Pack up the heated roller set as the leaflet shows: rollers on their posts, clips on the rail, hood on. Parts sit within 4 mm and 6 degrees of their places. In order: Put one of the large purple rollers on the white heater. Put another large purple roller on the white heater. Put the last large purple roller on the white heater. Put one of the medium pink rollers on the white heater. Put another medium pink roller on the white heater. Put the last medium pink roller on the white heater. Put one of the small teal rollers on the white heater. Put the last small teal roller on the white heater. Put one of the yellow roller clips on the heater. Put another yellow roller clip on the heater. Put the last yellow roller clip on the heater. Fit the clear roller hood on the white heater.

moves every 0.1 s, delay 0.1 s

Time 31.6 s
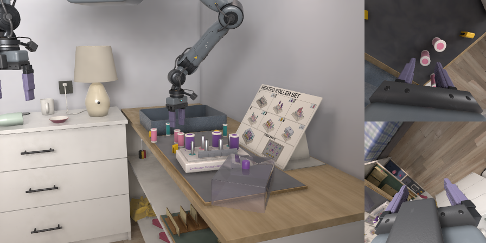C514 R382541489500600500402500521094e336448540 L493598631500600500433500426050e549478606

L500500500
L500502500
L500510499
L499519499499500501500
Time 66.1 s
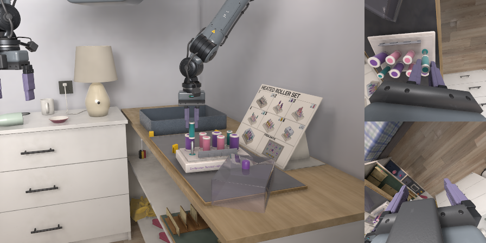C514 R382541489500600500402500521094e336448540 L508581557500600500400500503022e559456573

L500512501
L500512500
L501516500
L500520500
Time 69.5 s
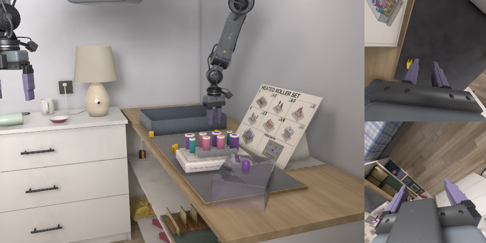C514 R382541489500600500402500521094e336448540 L538599641500600500417500444034e556467606

L509516529500493500500
L505511514500496499500
hold
hold
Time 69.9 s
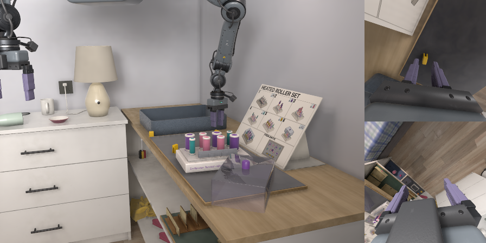C514 R382541489500600500402500521094e336448540 L541604652500600500422500437034e552472612

hold
L499509500500503500500
L500518500500505500500
L499519500500504501500
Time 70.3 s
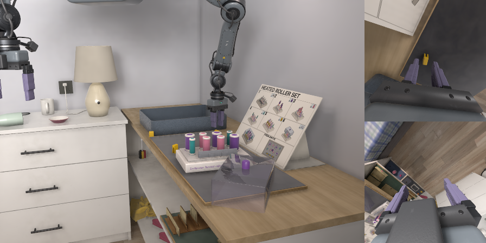C514 R382541489500600500402500521094e337448540 L541607652500600500420500440034e549474613

L500516500500502500466
L500510500
L499505500
hold
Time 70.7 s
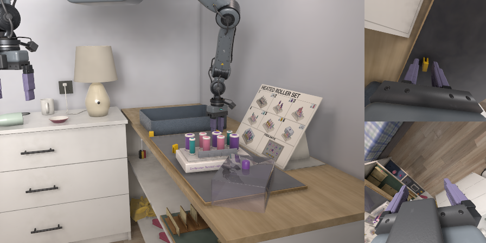C514 R382541489500600500402500521094e337448540 L541613652500600500419500442034e547478615

hold
hold
hold
hold
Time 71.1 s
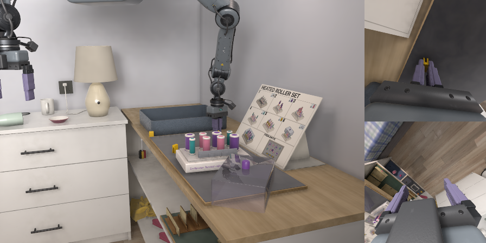C514 R382541489500600500402500521094e337448540 L541613652500600500419500442012e546478615

L500482500500496500500
L500464498500492500500
L503453493500489500500
L501449488500487501500
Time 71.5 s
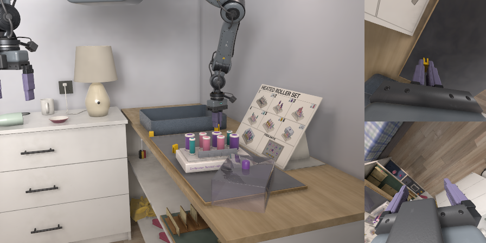C514 R382541489500600500402500521094e337448540 L541600651501600500425501434011e554468610

L501451478500485501500
L502457469500484500500
L502469458499485500500
L502481450499485500500
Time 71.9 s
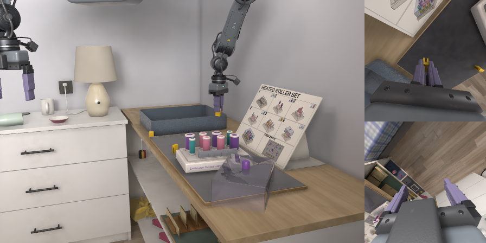C514 R382541489500600500402500521094e337448540 L542581638500600500442500418011e563452597

L502491445500485500500
L503497444500485501500
L503500444500485501500
L503501444500485500500
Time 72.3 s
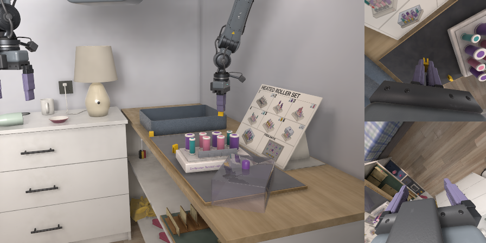C514 R382541489500600500402500521094e337448540 L542579614500600500463500407011e565443584

L503500444500485500500
L503500445500485500500
L503500445500485500500
L503500445501485500500
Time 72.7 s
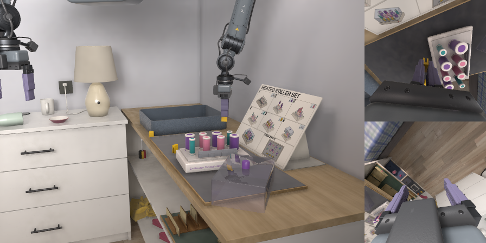C514 R382541489500600500402500521094e337448540 L543579592500600500482500402011e565438578

L503501444501485500500
L503503445500485500500
L503509447500485500500
L502516451500485500500
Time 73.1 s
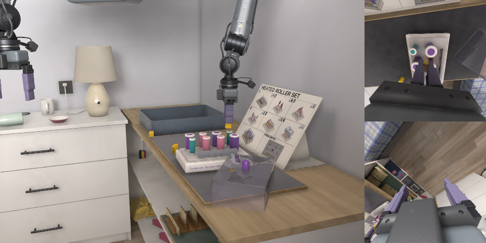C514 R382541489500600500402500521094e337448540 L544580568500600500505500400011e564437575

L501523464500487500500
L500526479500490500500
L500518492
hold
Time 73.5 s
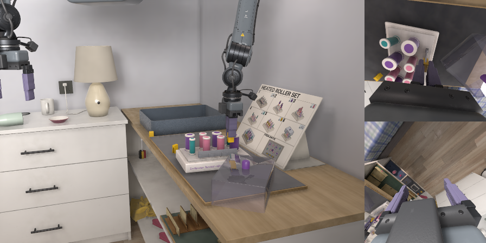C514 R382541489500600500402500521094e337448540 L544590555499600501523501403011e562449577

hold
hold
L500508500500499500500
L501514500
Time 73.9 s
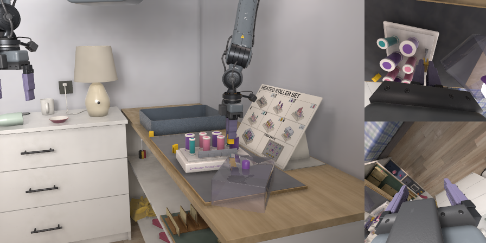C514 R382541489500600500402500521094e337448540 L545592554500600500523501403011e561452577

L500514500
L500511500500500499500
L500509500
L500509500
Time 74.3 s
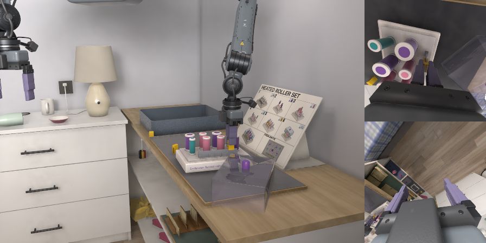C514 R382541489500600500402500521094e337448540 L544597554500600500523500403011e560457579

L500509500
L500509501
L500507500
L500505500499500500510
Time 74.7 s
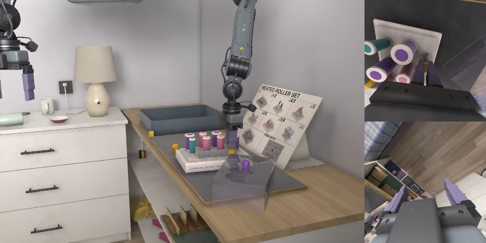C514 R382541489500600500402500521094e337448540 L545601555500600500523500403011e559460579

L500503500500500500508
L500501501500500500500
L500501500
hold
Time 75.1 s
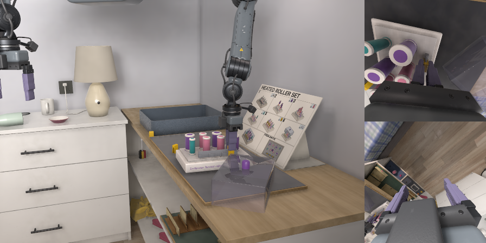C514 R382541489500600500402500521094e337448540 L545601555500600500523500403018e558462580

hold
hold
hold
L500483500
L499466501
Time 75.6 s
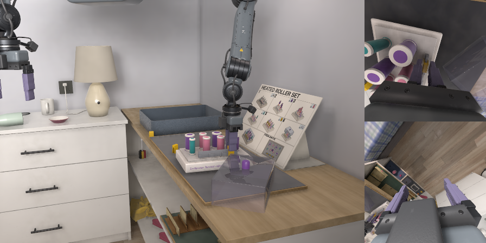C514 R382541489500600500402500521094e337448540 L544599555500600500523500403019e559459579

L498456504500500500503
L490456512
L480468524
L471484535
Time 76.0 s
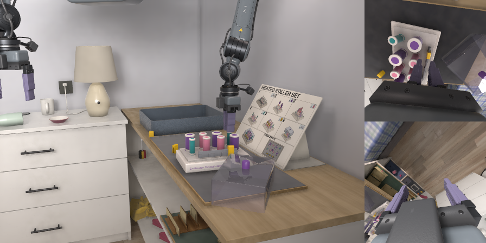C514 R382541488500600500402500521094e336448540 L540581560500600500523500403019e564441575

L466498541
L466505541
L467509541
L467510541
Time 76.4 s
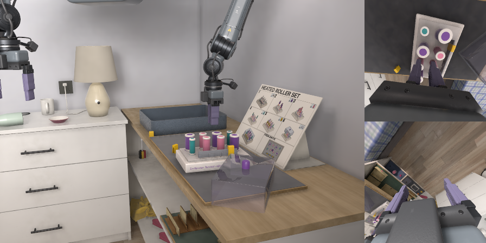C514 R382541489500600500402500521094e337448540 L528582576500600500523500403022e564443577

L466511540
L467511540e494527517
L467510541
L467510539
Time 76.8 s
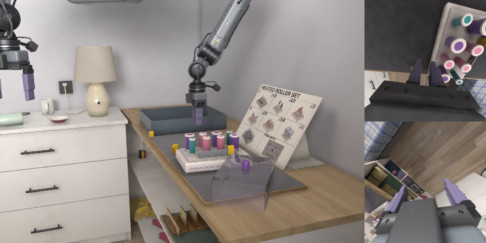C514 R382541489500600500402500521094e337448540 L513587594500600500523500403022e562454585

L467510541
L467510541
L467510540
L467510540
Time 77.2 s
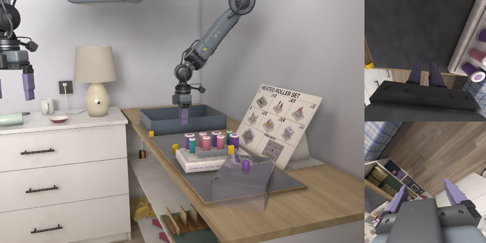C514 R382541489500600500402500521094e336448540 L497592614500600500523500403022e555470600

L467510540
L467510540
L467510540
L467510540
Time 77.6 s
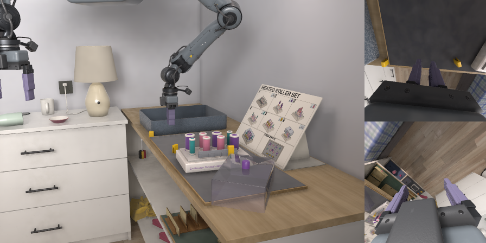C514 R382541489500600500402500521094e336448540 L485596630500600500523500403022e547479610

L467510540
L467511540
L467512540
L469513538e462516522
